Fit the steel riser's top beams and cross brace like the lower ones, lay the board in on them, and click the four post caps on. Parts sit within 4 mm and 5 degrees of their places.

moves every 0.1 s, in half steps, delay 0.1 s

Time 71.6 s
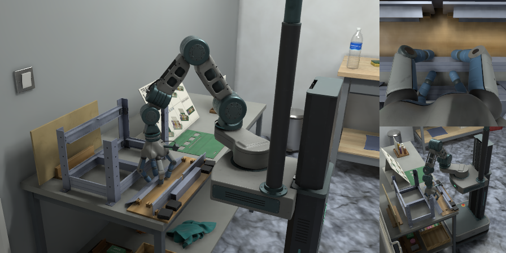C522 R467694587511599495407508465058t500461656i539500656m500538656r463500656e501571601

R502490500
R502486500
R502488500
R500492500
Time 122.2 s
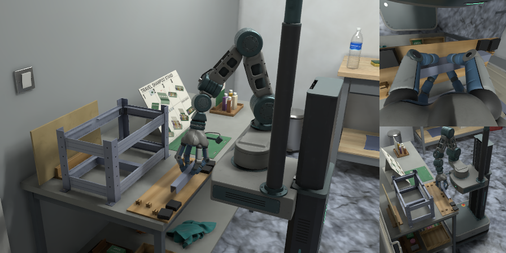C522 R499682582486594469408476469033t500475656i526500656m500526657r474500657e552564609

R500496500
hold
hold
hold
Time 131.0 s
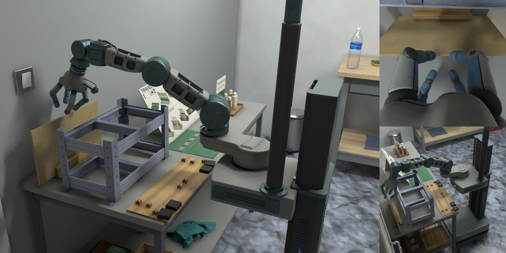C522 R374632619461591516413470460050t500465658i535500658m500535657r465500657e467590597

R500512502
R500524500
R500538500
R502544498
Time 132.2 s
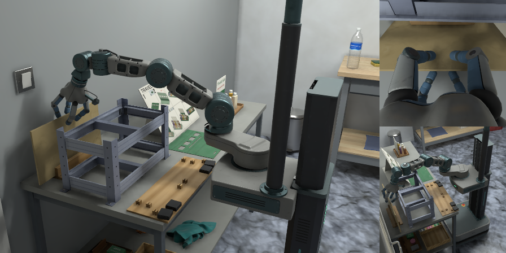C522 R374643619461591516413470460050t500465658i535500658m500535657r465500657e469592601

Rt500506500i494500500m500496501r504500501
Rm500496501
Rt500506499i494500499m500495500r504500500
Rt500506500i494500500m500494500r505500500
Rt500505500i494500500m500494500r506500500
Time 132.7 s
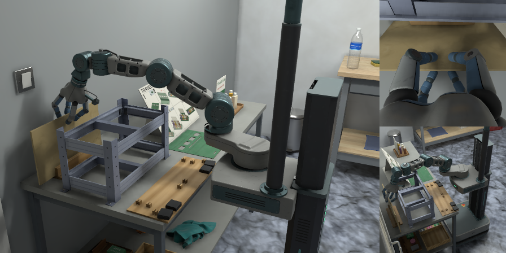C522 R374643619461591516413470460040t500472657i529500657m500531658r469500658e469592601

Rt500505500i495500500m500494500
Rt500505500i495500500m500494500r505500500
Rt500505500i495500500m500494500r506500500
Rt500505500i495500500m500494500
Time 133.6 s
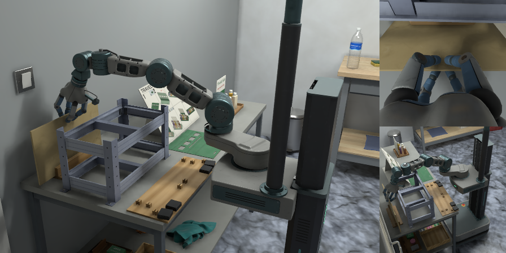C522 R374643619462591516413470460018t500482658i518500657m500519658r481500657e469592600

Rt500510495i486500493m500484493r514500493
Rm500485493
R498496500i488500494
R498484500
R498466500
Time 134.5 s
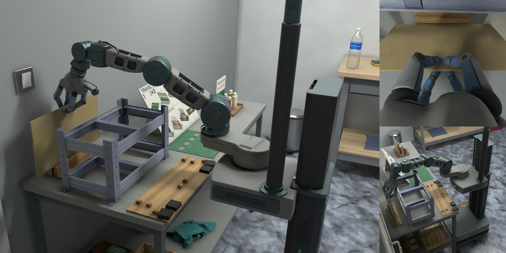C522 R375630618462591516413470460013t500485656i516500656m500517657r483500657e468587596

R542420483
R543424479
R535442483502500500500
R524462489
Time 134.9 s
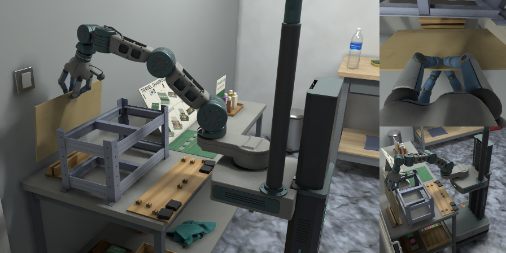C522 R383615615461591516413470460012t500485656i515500656m500517657r483500657e472579589

R513480495
hold
R504494499
hold
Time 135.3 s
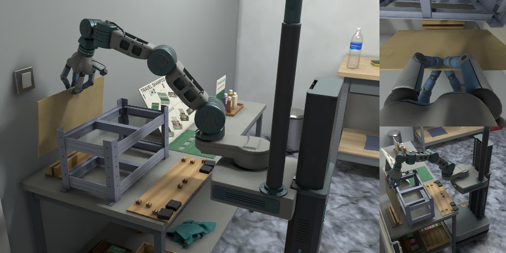C522 R385613614462591517413471460012t500485656i515500656m500516657r483500657e473577587

hold
hold
hold
hold
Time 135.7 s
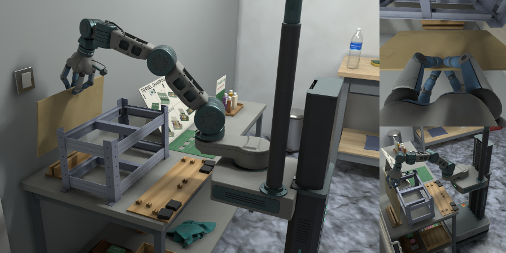C522 R385613614462591517413471460012t500485656i515500656m500516657r483500657e473577587

R514488509t500511494i482500490m500479487r520500488
R531478522500500502500t500518489i472500481m500468478r530500479
R556460546501502504500t500519488i471500480m500468477r531500478
R574446564501502504500t500519489r530500479e567470550
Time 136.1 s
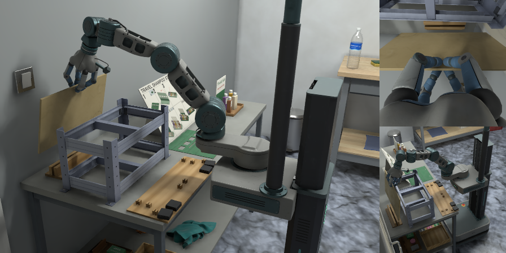C522 R390609619461590518413470460010t500486655i514500655m500515656r484500656e480573591

R582436573501500504500m500469478
R581434579501500506500i472500481
R572434592504502507500
R560432602504502511500
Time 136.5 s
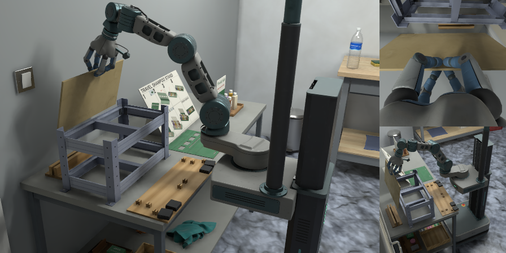C522 R407596636457588519414467460010t500486655i514500655m500515656r484500656e493568601

R540434608505502515500
R529438602508502517500
R532446547508502519500e540502535
R539458472508502519500e575482497
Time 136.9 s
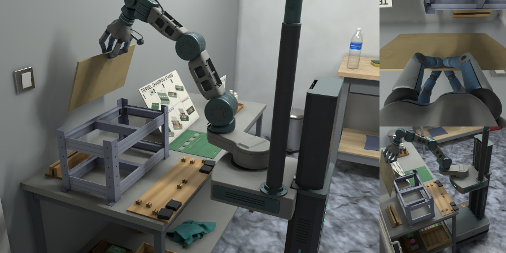C522 R414584655449582523418460460010t500486655i514500655m500515656r484500656e500569613

R542476408505500515500
R541494379504500509500
R532510369501500506500
R530512367501500504500
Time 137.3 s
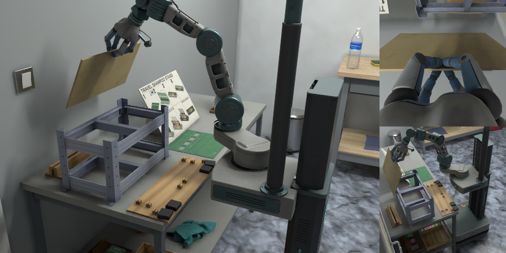C522 R422582632442577526421455459010t500486655i514500655m500515656r484500656e518563605

R531510373501500504500
R528510386501500504500
R519516421
R510520457
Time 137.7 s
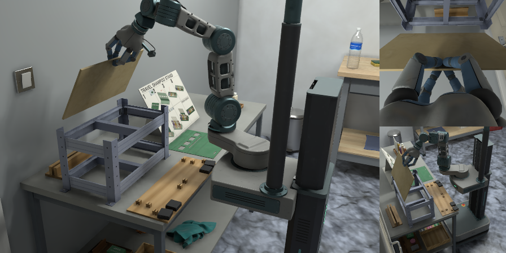C522 R427585609440576526422453459010t500486655i514500655m500515656r484500656e523561600

R503514485
R501506496
Rt500517490m500468477
R502498500502500502500
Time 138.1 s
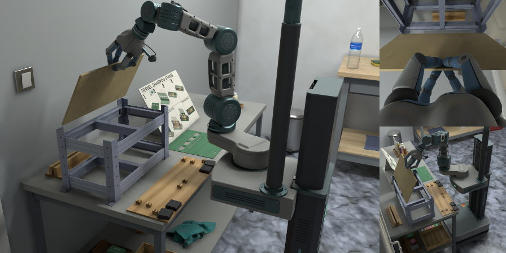C522 R428587607441576526422453459010t500486655i514500655m500515656r484500656e524561600

R502496500
hold
hold
hold
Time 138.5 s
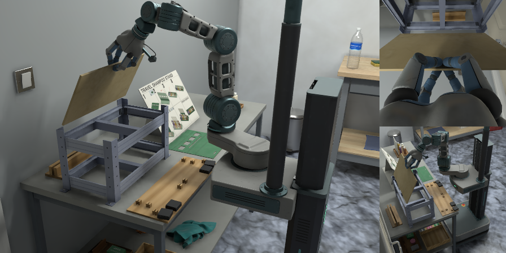C522 R428587607441576527422454459010t500486655i514500655m500515656r484500656e524561600

R494504501500498502500
R489514504498498502500
R491524506
R496532503
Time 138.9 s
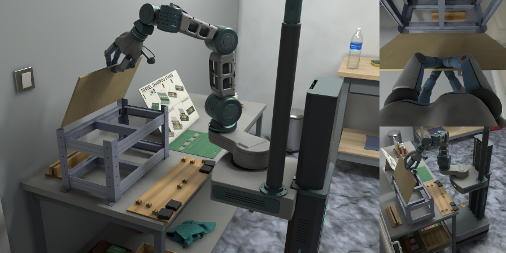C522 R426591608441576526422453458010t500486655i514500655m500515656r484500656e526561602

R500534498
R500532500
R502524502
R502516500
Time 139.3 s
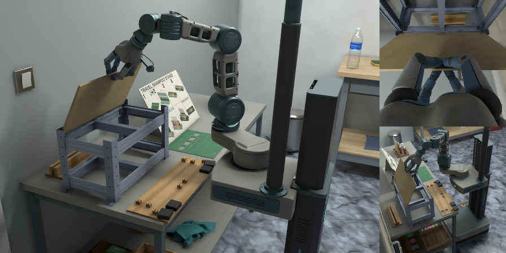C522 R425598608440576526422453458010t500486655i514500655m500515656r484500656e529561604

R502506500
hold
R502498500
hold
hold
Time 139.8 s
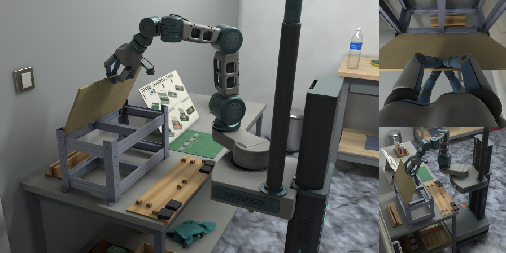C522 R425599608440576526422453458010t500486655i514500655m500515656r484500656e530561604

hold
R513506495500500498500t500509496i485500492m500482490r516500491
R528514488499500494500t500501500i501500500m500499500r499500500
R540526484498500492500t500498500i502500500m500502500r498500500
R543536481498500490500t500500499i500500499m500500499r499500500
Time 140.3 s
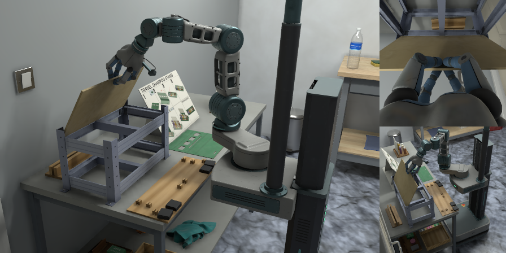C522 R429602607442578525421455459012t500485656i516500656m500516657r483500656e532561605

R541546481496500489500t500498499i501500499m500502499r499500499
R535552483496500489500t500500499i499500500m500500499
R532558485496500489500t500486501i514500501m500515501r486500501
R528558488496500491500t500482501i518500501m500519501r481500501
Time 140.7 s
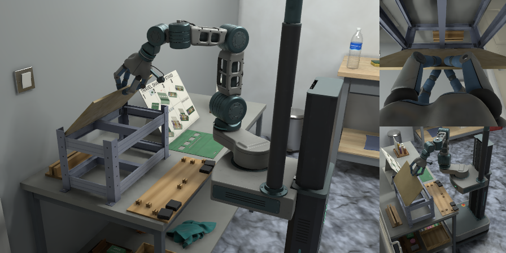C522 R437611603448582523418459460017t500482656i518500656m500518656r481500655e536561608

R523560491496500491500t500481501i520500500r486500501
R519560494494500491500t500488500i513500499m500506500r495500500
R515560495494500489500t500489500i511500499m500503500r497500501
R509558496496500491500t500490500i510500499m500504500r495500501
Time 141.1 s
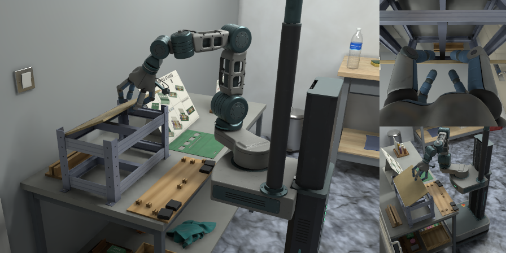C522 R442625601454586521415464461056t500460657i540500657m500535657r466500657e538561608

R505552497496500493500i507500500
R505546497496500493500t500502500i496500500m500494499r505500499
R509532496t500515497i480500496m500481494r519500494
R515522495t500524494i466500490m500469487r531500487
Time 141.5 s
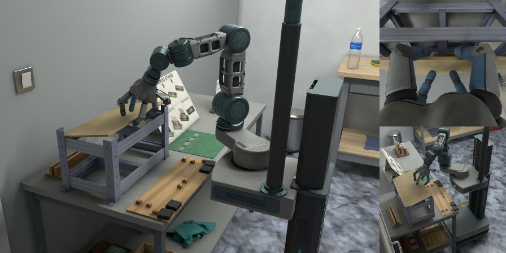C522 R444636600459589519413468462056t500457657i544500657m500531656r469500656e536561608

R519512492t500525492i463500486m500469484r531500484
R523510491t500515495i475500491m500484493r518500492
R523510491497500495500t500507498i486500495m500498500r505500499
R521508492t500503499i491500497m500505504r497500503
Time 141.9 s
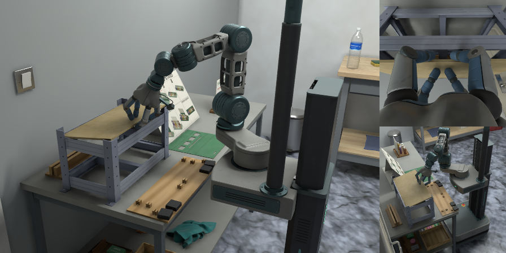C522 R447638598456588520414466462036t500464656i536500656m500519651r479500651e539561609

R515506495t500501500i496499498m500509505r494499504
R507500496t500497500i500499499m500509504r493499503
R504488497t500499501i501500501m500508502r491500502
R507476496t500496502i507500503m500513502r486500502
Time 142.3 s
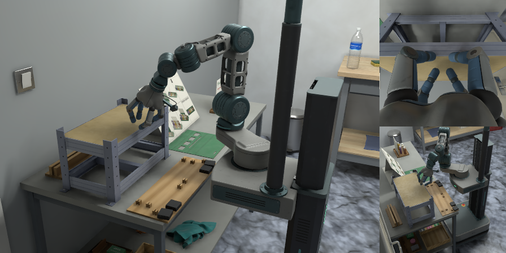C522 R450639597458589519413467462045t500464655i533500655m500528655r473500655e540561610

R517456492t500497502r489500502
R524438489
R522426489e513500505
R518426490
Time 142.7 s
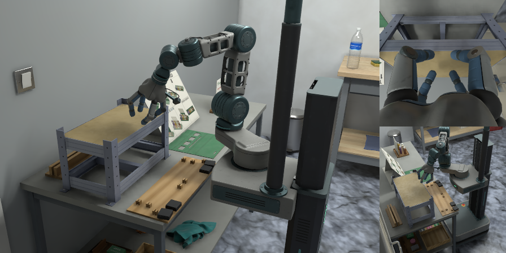C522 R454628595459589518413467462059t500461657i538500657m500539657r462500657e543561612

R515444495i501500500
R507466494
R502484498
R502494500
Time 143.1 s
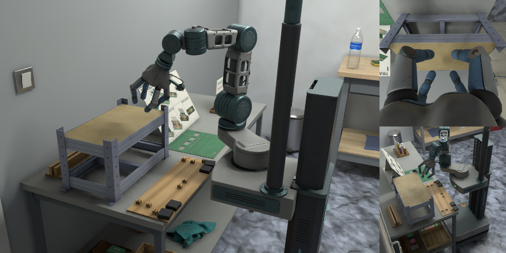C522 R456618594459589518413468462059t500461658i539500657m500539657r461500657e543561612

hold
hold
hold
Rt500499500i501500500r499500500
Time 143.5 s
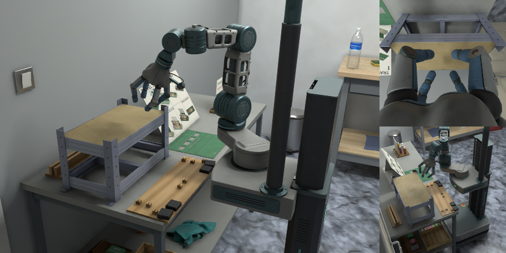C522 R457617594459589518413468462059t500461658i539500657m500539657r461500657e543561612

Rt500492502i513500503m500508503r486500503
Rt500475505i542500502m500525505r458500503
Rt500461503i561500495m500543503r439500495
Rt500460498i566500482m500543498r435500482
Rt500473496i542500483m500532495r459500484
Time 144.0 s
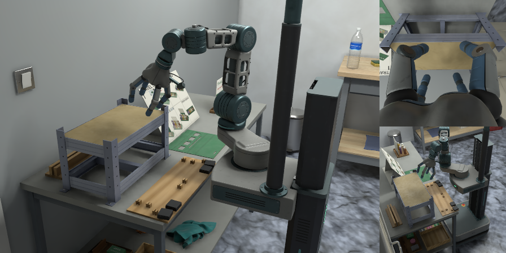C522 R457617594459589518413468462122t500429662i586500659m500570662r414500659e543561612

Rt500484496i520500488r478500487
Ri512500490r488500491
Ri509500492r490500492
R502500498t500505500m500494500
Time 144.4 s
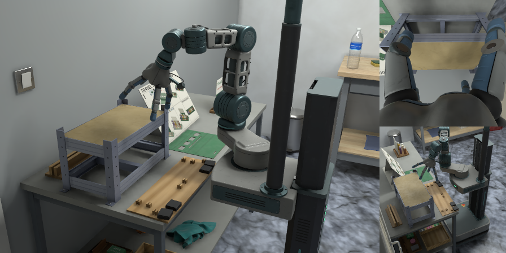C522 R457617594459589518413468462160t500407658i619500642m500593658r381500642e543561612

R509504486494502499500t500512500m500488500
R521508471487508498500t500511500m500488500
R540516445475516497500t500510499m500489499
R557524421465522497500t500511500m500489500
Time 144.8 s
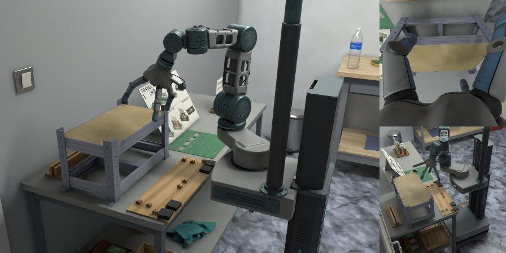C522 R460619590460591514411466468143t500419658i624500638m500581658r376500638e545561614

R569528406458526494500t500511500m500489500
R572530402455528491500t500512500m500488500
R571538398456528486500t500511500m500488500
R568546401458528484500t500511500m500488500
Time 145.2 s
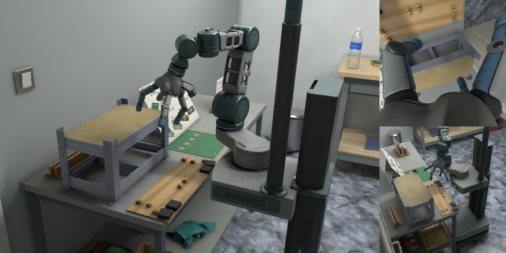C522 R473625569464593495407464497116t500433658i624500638m500568658r376500638e547563622

R560560404463528479500t500512500m500488500
R553576412469528476500t500512500m500488500
R538596425478526474500t500512500m500488500
R521610443489524474500t500512500m500488500
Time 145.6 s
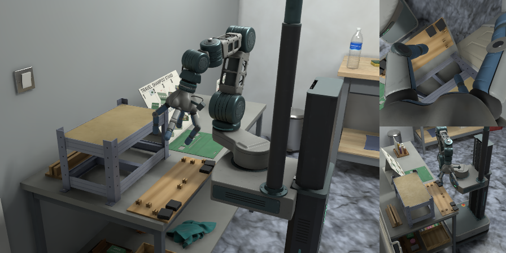C522 R485639550474594479405479524087t500448658i624500638m500554658r376500638e542563619

R502622461499520474500t500512500m500488500
R490626473505516476500t500506500m500488500
R488624482508514480500t500506500m500494500
R491612487507510484500t500502500m500499500
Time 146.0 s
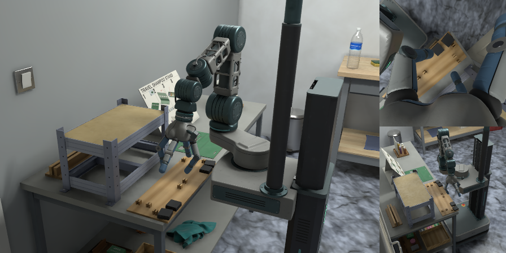C522 R486668541490598484408497539060t500460658i624500638m500539658r376500638e526561599

R494584493502506491500t500507498i499500501m500493498r501500501
R498552498t500502499i500500501m500498499r501500500
R500526500500500500500m500499500r500500499
R500510500500500500500t500498501m500501501r499500499
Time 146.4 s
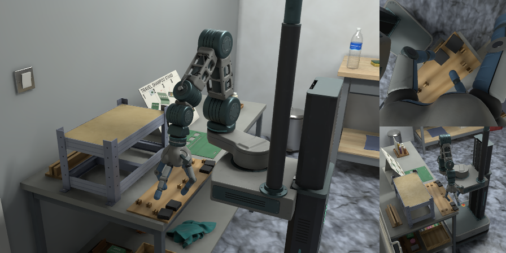C522 R485680541493599486409500542052t500465657i624500638m500536657r377500639e518563589

hold
hold
hold
hold
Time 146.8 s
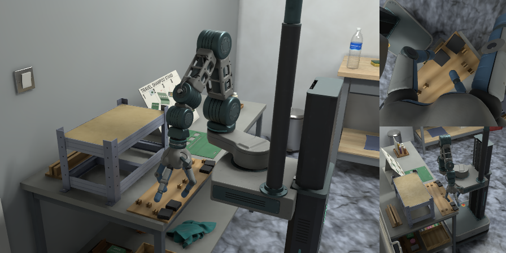C522 R485681541493599486409500542055t500463658i624500638m500537658r375500638e518563589

R498514500
R498530500
R498544502e482518473
R498548502500502500500e484524473
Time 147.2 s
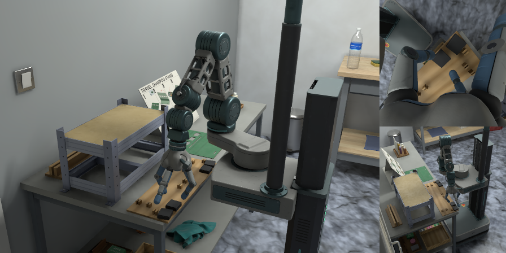C522 R485685541494599486409500542055t500463658i624500638m500537658r375500638e515565585

R500542502e485524475
R500532500
R500518498
R500506500
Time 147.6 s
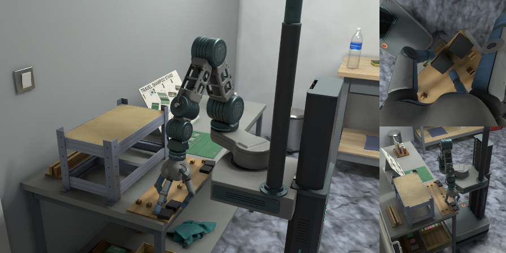C522 R485694541494599486409500542055t500463658i624500638m500537658r376500638e513568581

R500502500
hold
hold
Rt500505500m500495500
hold
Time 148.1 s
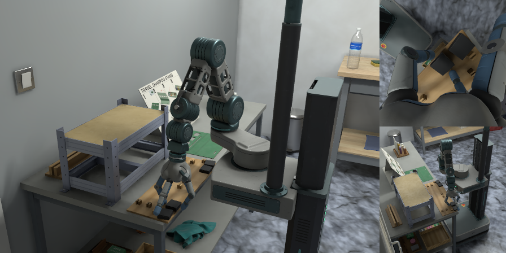C522 R485694541493599486410500543053t500464658i624500638m500536657r376500638e513568581

Rt500505500
Rt500505500m500494500
Rt500505500
Rt500505500m500494500
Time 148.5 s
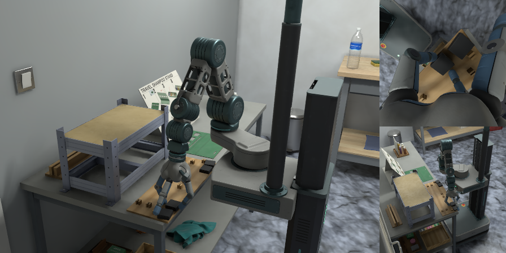C522 R484694541493599486410499543045t500471658i624500638m500535658r376500638e513568581

Rt500505500m500493499
Rt500505500m500492499
Rt500505500
Rt500504498m500489496r501500501
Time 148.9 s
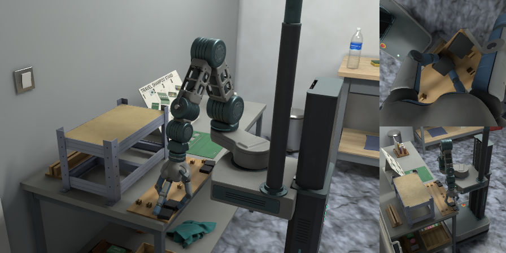C522 R484693541492599486410499543039t500476658i624500638m500534659r376500638e513568581

Rt500512493i497500502m500475489r506500505
Rt500520488i494500505m500463480r507500506
Rt500522488i493500506m500462479r507500506
Ri493500505r507500505
R502500500i493500505r507500505
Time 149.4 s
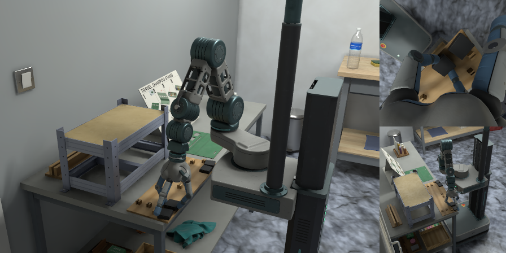C522 R484694541493599486410499543036t500477656i618500643m500532658r381500642e513568581

R502486500i493500505r507500505
R500466500i493500505r507500505
R501434506498502500500t500518491i493500505m500465482r507500505
R503408516498506500500t500513494i493500504m500474488r507500505
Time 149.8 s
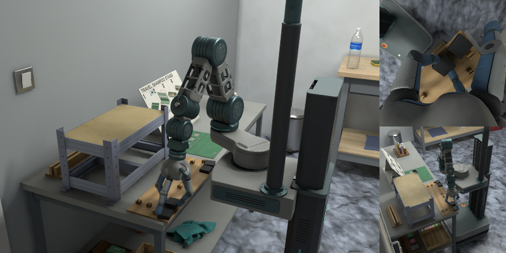C522 R485689541493599486409500543036t500477656i609500649m500532658r388500647e517565586

R508396539496518503500t500509496i493500504m500479491r507500504
R512396559495528505500t500512495i493500504m500475489r507500504
R516398570493534507500t500515493i494500503m500472487r508500504
R517398572493534507500t500517492m500469485r508500504
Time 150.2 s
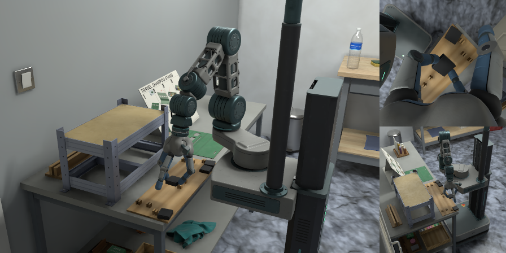C522 R486667550488598484417499555037t500476656i601500654m500532658r396500653e536561607

R517400572493534506500t500520490m500466482
R515400574493534504500t500522489i498500501m500463480
R512400577491536504500
R504404581491538504500
